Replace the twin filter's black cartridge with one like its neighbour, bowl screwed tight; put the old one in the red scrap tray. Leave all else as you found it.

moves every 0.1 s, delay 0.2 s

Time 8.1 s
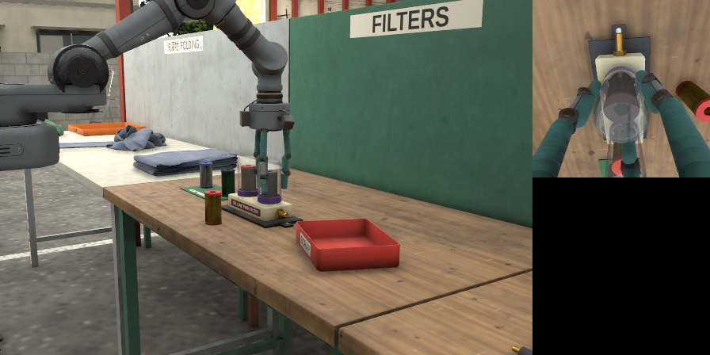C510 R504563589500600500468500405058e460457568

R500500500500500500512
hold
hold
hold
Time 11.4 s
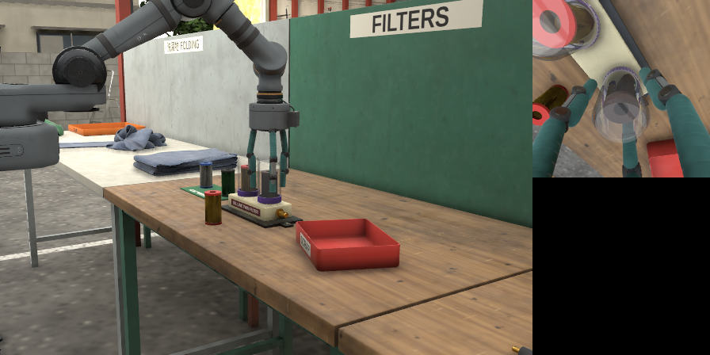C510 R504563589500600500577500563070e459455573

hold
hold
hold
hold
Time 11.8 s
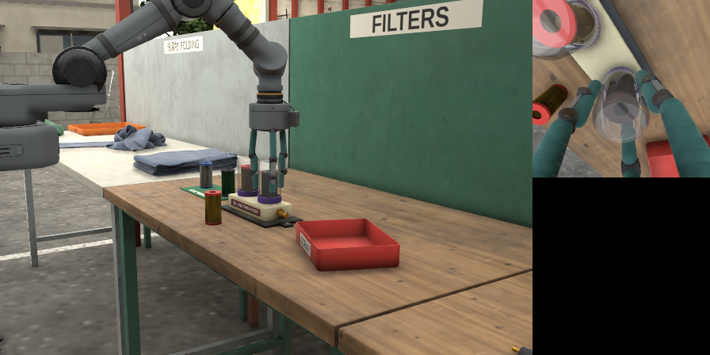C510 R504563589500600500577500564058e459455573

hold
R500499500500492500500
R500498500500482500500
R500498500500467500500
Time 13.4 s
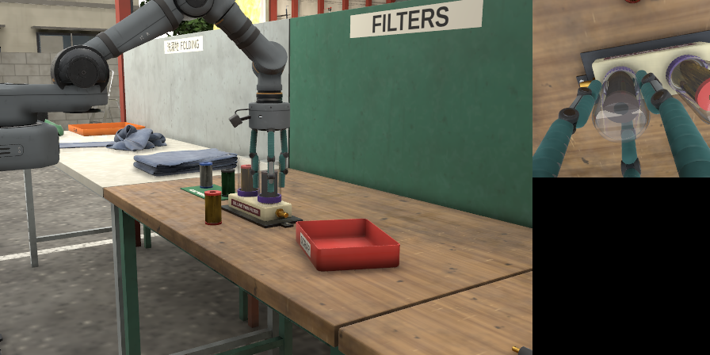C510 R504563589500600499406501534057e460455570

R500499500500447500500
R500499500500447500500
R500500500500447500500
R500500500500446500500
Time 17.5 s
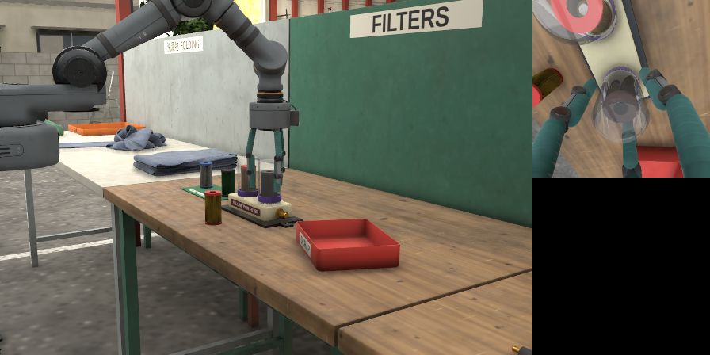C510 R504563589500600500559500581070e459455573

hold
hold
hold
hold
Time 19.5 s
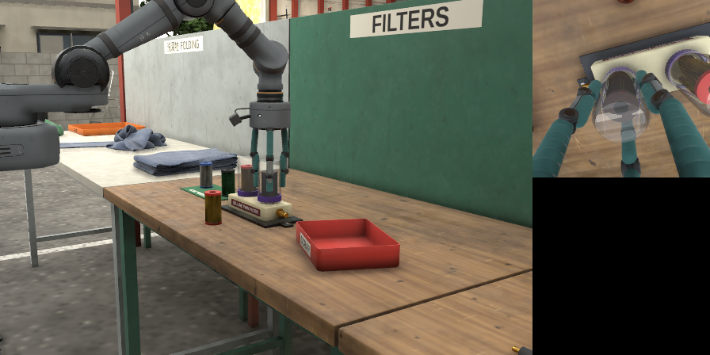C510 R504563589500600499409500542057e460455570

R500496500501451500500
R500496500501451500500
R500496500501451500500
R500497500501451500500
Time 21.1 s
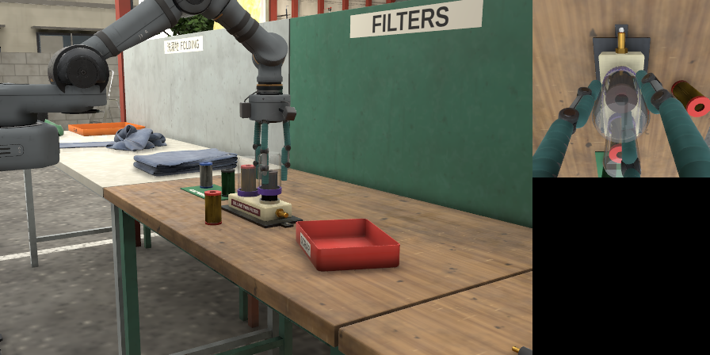C510 R504556589500600500471500404057e458453566

R497455493499543501500
R495473482499547501500
R493491471499550501500
R492501464500551501500
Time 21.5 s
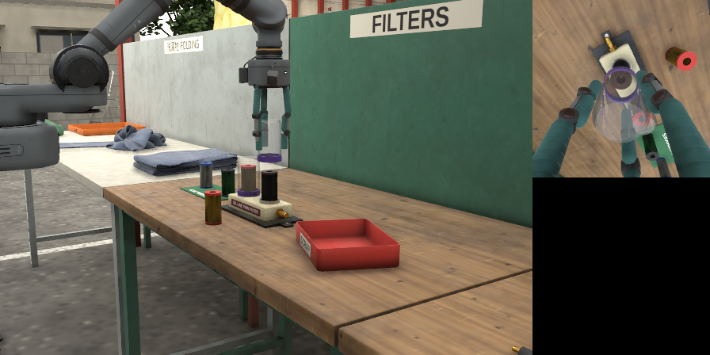C510 R504536587500600500426500433057e452445564

R492504462500550500500e493488476
R491505462500550500500
R491506464500550501500
R493512468500550501500
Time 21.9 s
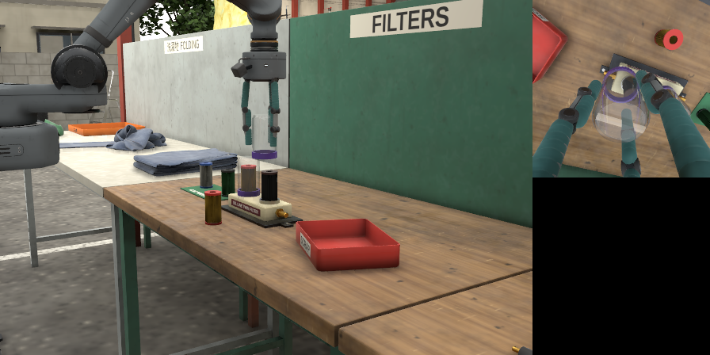C510 R500534573500600500400500503057e448439555

R494521472499550501500
R495534479499549501500
R497545487499547500500
R499550494499542500500
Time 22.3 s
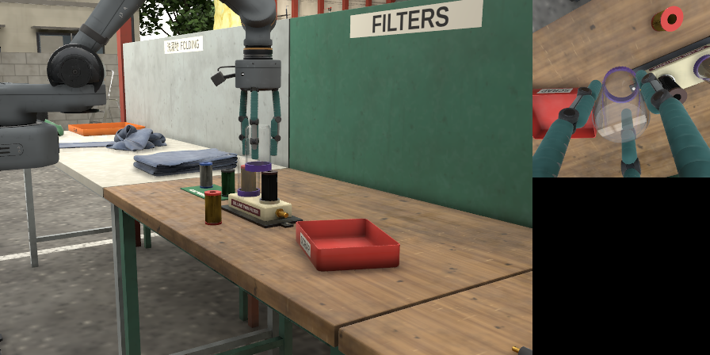C510 R497540559500600500430500572057e447437548

R500548499499535499500
R500537501500526499500
R499525501500518499500
R500512500500509499500
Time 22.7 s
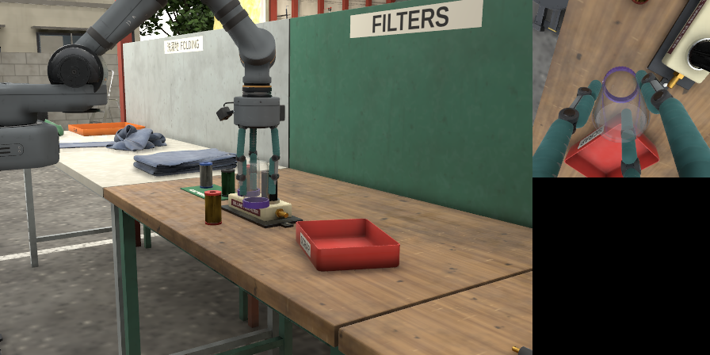C510 R496561555499600500486500599057e456444550

hold
hold
R500508500
R500517500
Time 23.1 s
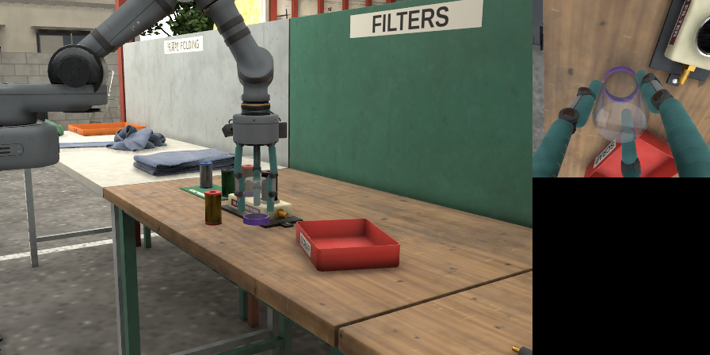C510 R496568555500600500504500600057e459448551

R500519500
R500514500
R500507500
hold
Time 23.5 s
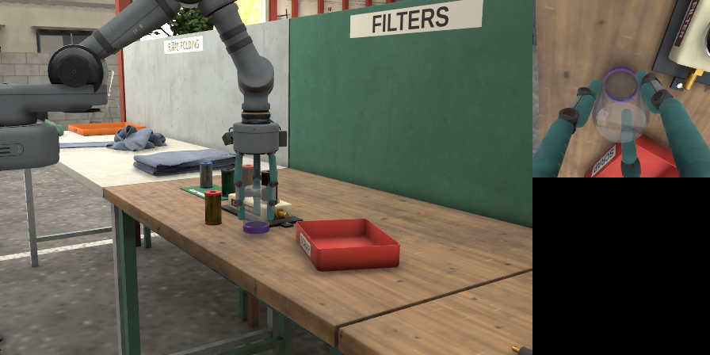C510 R496573555500600500503500600057e462451551

hold
R500501500500500500520
hold
hold
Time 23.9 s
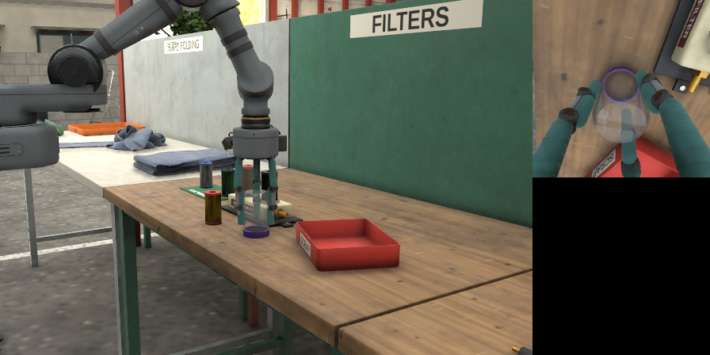C510 R496575555500600500503500600057e463452551

hold
hold
hold
R500493500500502500500
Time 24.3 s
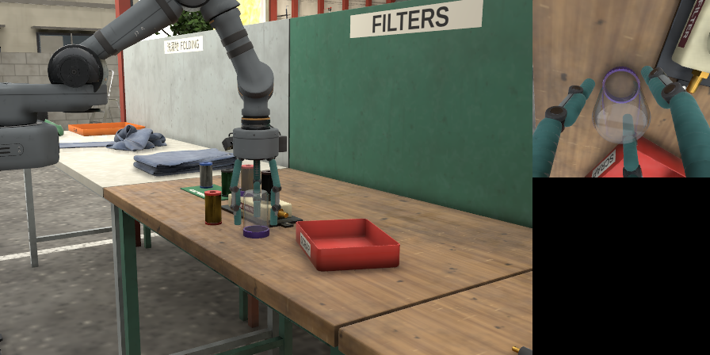C510 R496575555500600500503500600078e463452551

R500482500500505499500
R500468500501509498500
R500456501501512497500
R500455505502520495500
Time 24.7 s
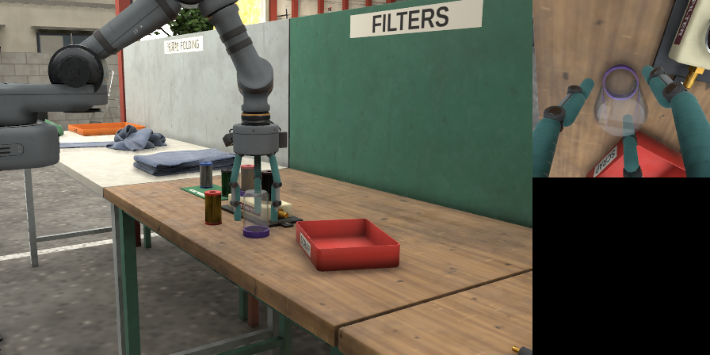C510 R496572555501600500507500600078e461450551

R499462512504532493500
R498473519506541492500
R498485525509546491500
R498492527511548490500
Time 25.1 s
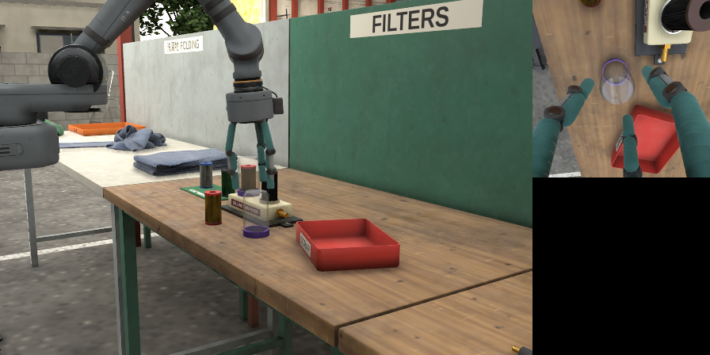C510 R496553557510599503538494592078e448437551

R497494527513548491500
R497494528516547491500
R497494528519547491500
R497494526520544492500
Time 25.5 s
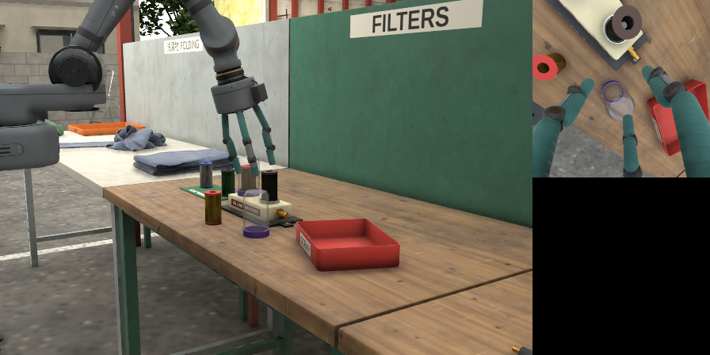C510 R495548569527596506586473543078e437432560

R498495523520540493500
R500499520520536494500e499499506
R504509518520533495500e511506510
R507519519519529495500e524515514
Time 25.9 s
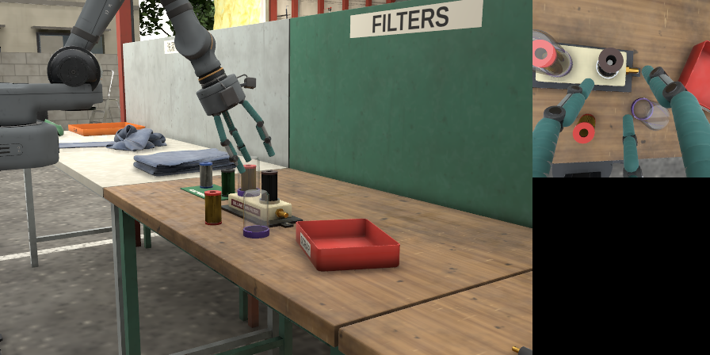C510 R494546581545589509587459471078e430430566

R512528512515522496500e533523517
R516533506511514498500
R515530504506507499500
R512522502
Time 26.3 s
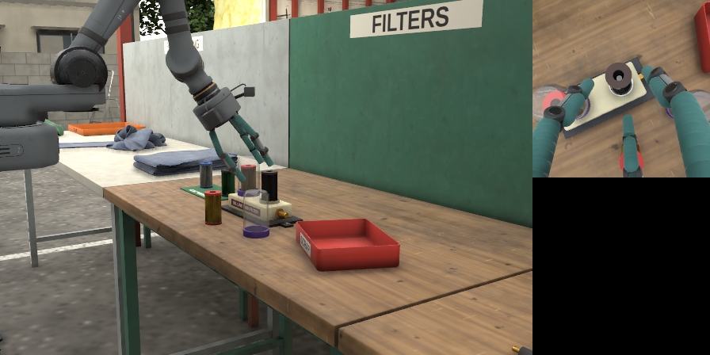C510 R497553587556582510562467429078e439436572

R507511501
R503503500
hold
hold
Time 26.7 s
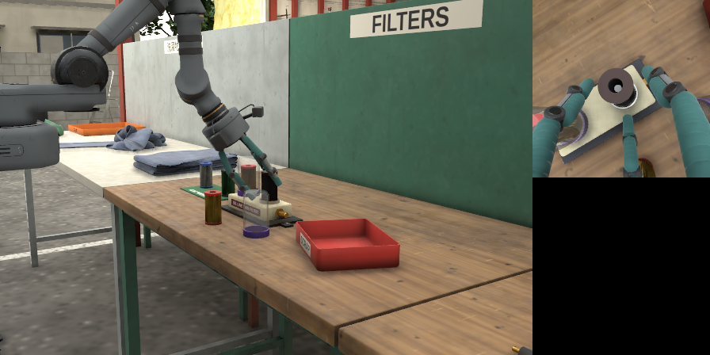C510 R502563589557581511557471423078e449445576

R500500500500500500465
hold
hold
hold
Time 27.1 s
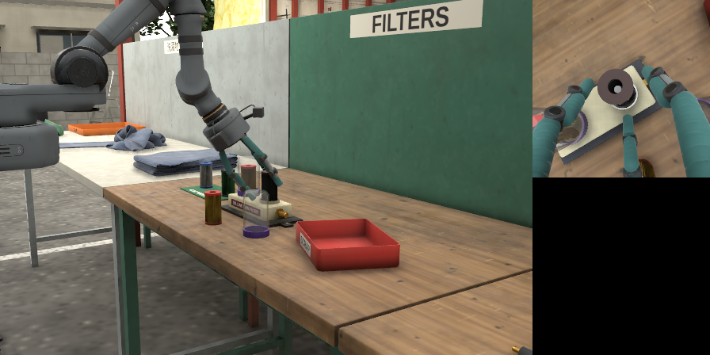C510 R502563589557581511557471423077e449445576

hold
hold
hold
hold
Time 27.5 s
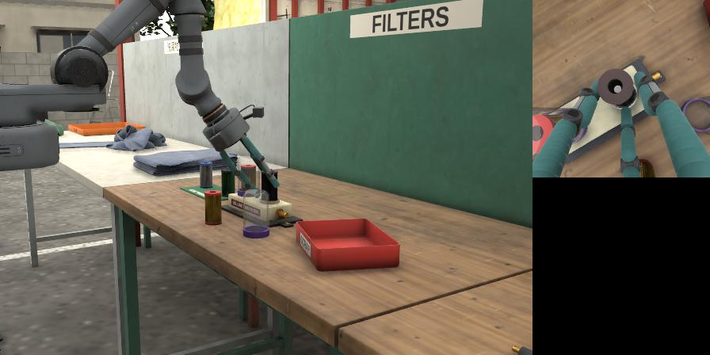C510 R502563589557581511557471423048e449445576

hold
R501491500
R501480500
R501467500
R502457499
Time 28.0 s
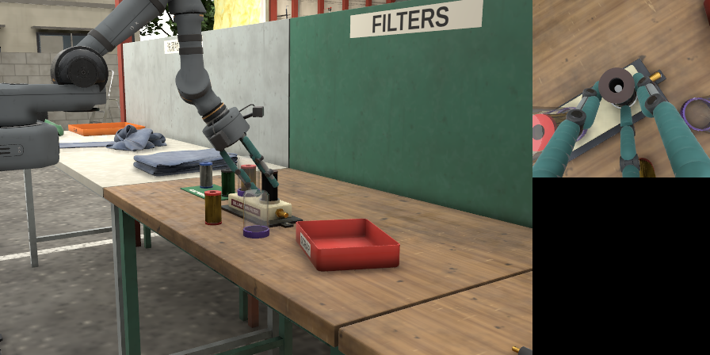C510 R502562589557582511557471423046e448444575

R507458490501502499500
R514466479501503499500
R520483467500504500500
R526497458500505500500
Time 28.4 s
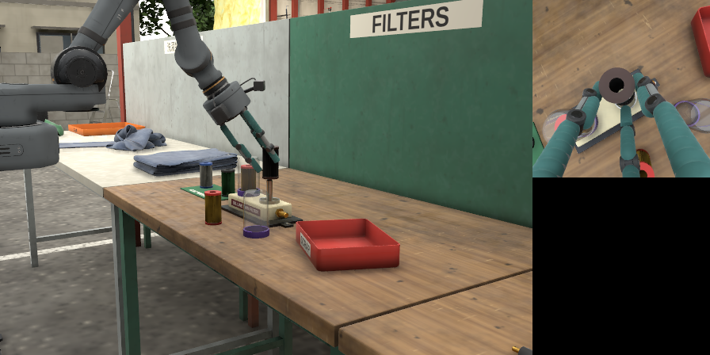C510 R503545587557581511556471422046e436433568

R528504454500505500500
R528505454500505500500
R527504454500505500500
R526504455500505500500
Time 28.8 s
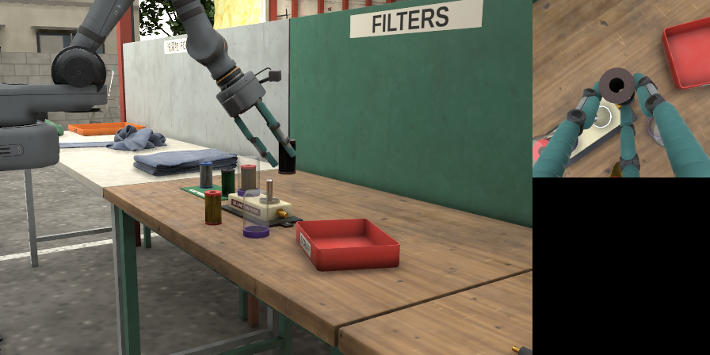C510 R513542570557582507551471419046e439433557

R526504455500505499500
R527505455500505499500
R527505455500505499500
R526507455500506499500
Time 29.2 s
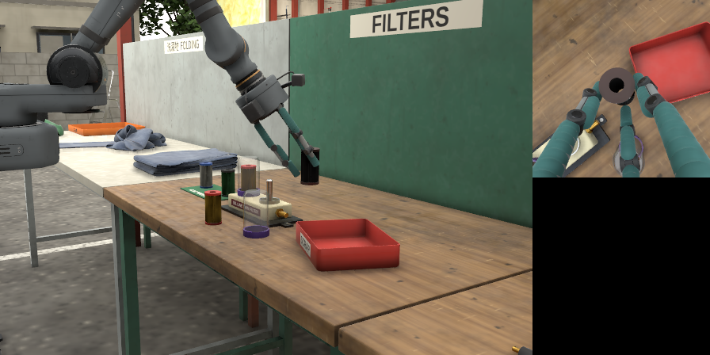C510 R525544550557582503545471415046e448436545

R524513459500506499500
R521521464500505499500
R516523474500503499500
R510520484500502499500
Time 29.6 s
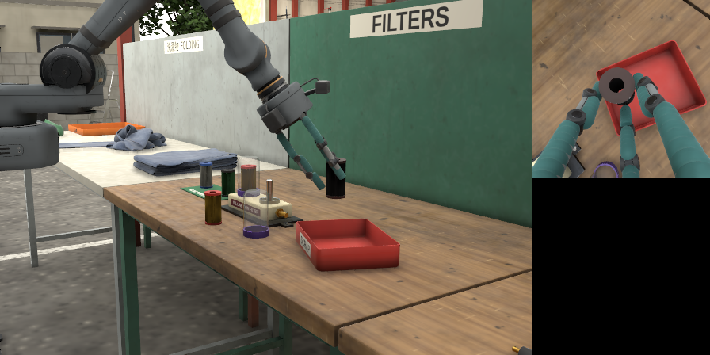C510 R536548530558582498537471412046e456443533

R503512493
hold
R499500501
hold
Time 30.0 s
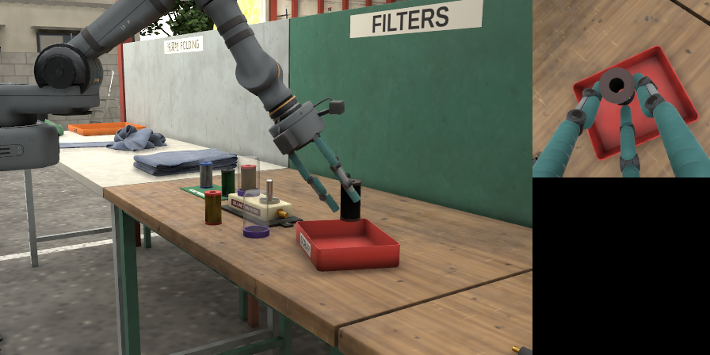C510 R541557522558581496534471410046e462450527

R500501500
R500509500499500501500
R500520500
R500528501498500501500
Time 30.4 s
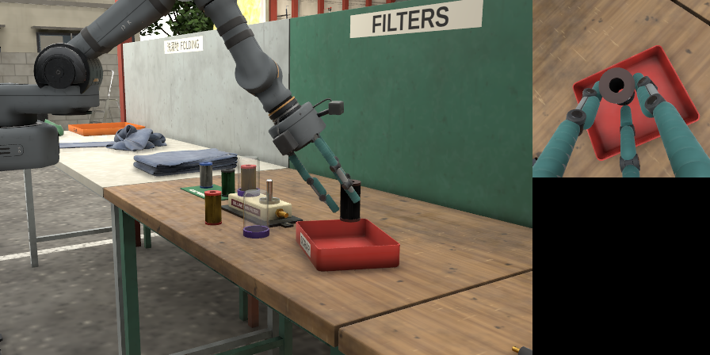C510 R541557522558581496534471410046e462450527

R500532500498501501500
R500527500
R499518500499500500500
R499509499
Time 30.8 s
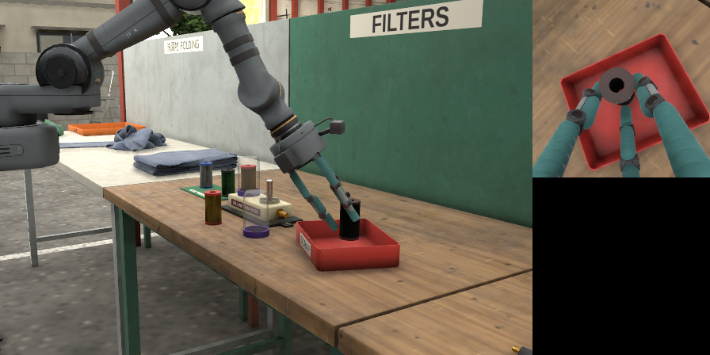C510 R541568522557582494534470411046e467458528

hold
hold
R500501500500500501532
hold
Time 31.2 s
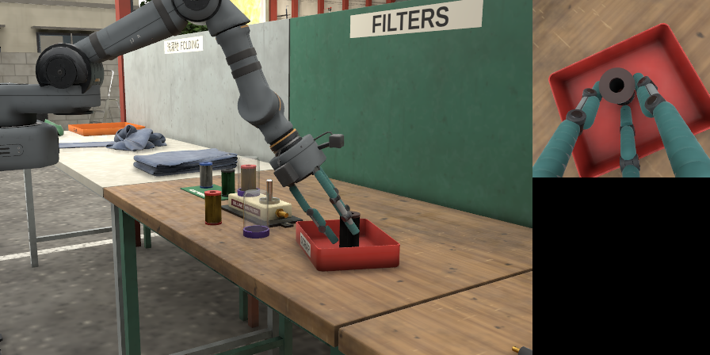C510 R541573522557582493534469411046e470461529

hold
hold
hold
hold
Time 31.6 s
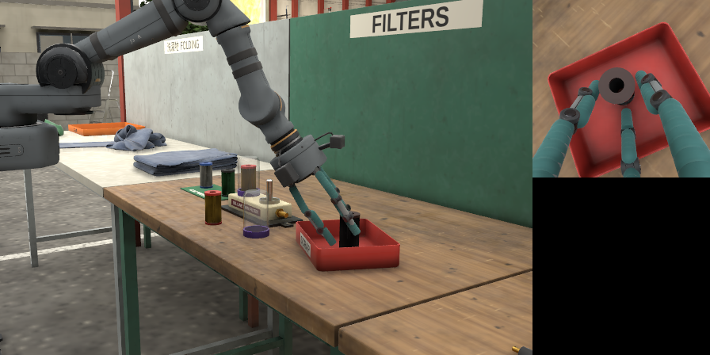C510 R541573522556582493534469411060e470462529

hold
hold
R500496501
R499485501
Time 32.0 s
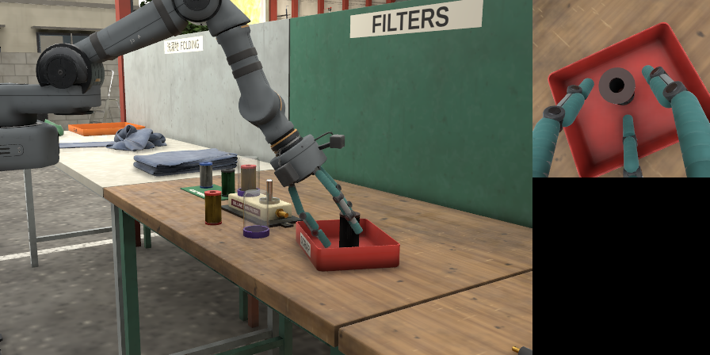C510 R541573522556582493534469411078e470461529

R497471500
R494457501500499500500
R486452506500497501500
R474455513500493502500
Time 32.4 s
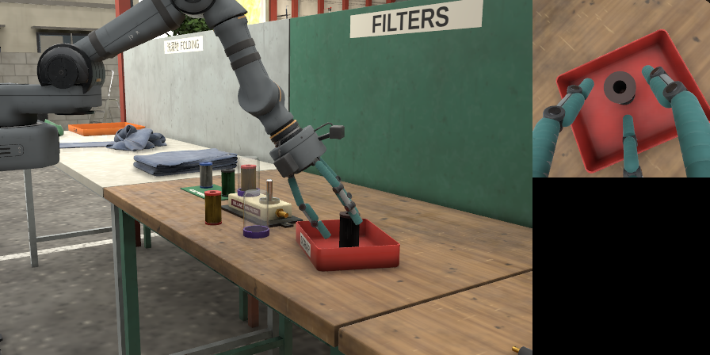C510 R540567522556582493534469411078e467456529

R463465521500489503500
R454481526500486503500
R450493531500485503500
R448497533501483504500
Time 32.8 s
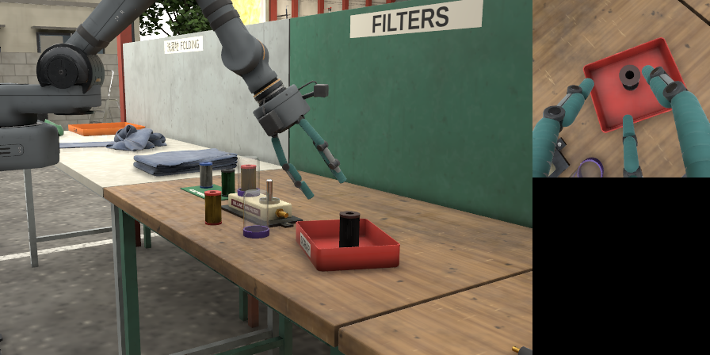C510 R530548528555583498543469415078e452440529

R447497535501483503500e467489491
R445497534501483502500e468490495
R447497536502482502500
R447497537502482502500e465497489
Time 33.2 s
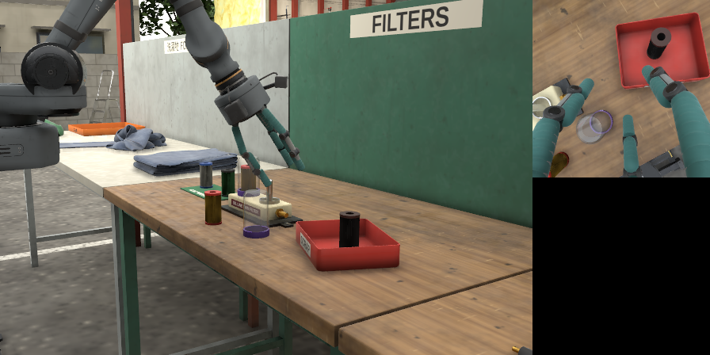C510 R508545541551585511563471428078e438433527

R445498536502482501500e466498492
R444502537503483500500e471500497
R446508536503484499500e475504501
R451516532502486499500
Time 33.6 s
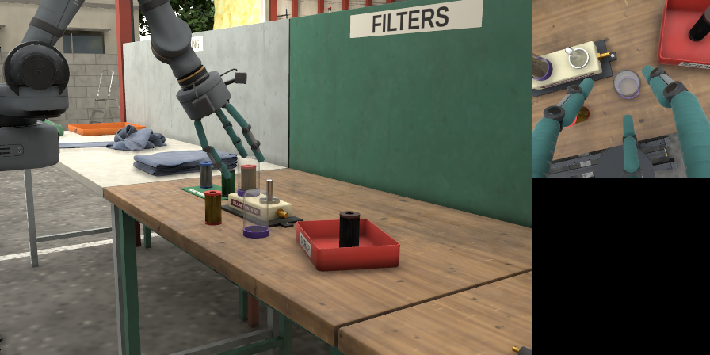C510 R485543556546585525580472446078e423431523

R461521527502489500500e490513513
R473521519502492500500
R482516510
R492508505501498501500
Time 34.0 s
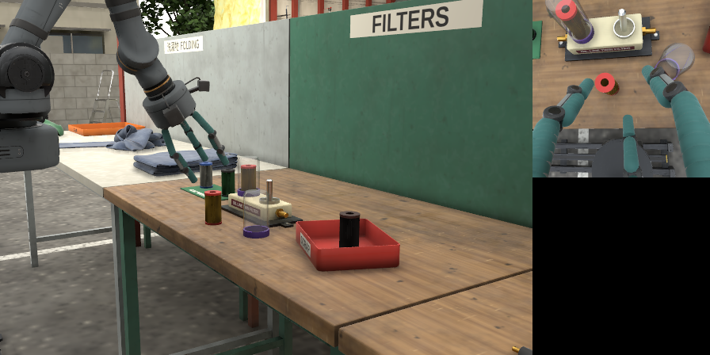C510 R466549569542583535588472462078e415434527

hold
hold
hold
R500510502
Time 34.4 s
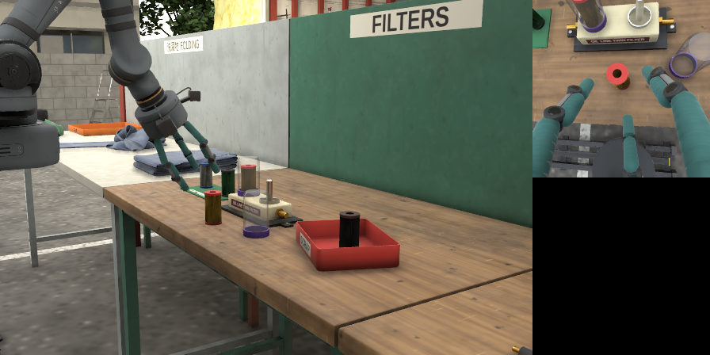C510 R461553572541583538590472465078e416436530

R502521505
R505529508
R507532510
R509531512
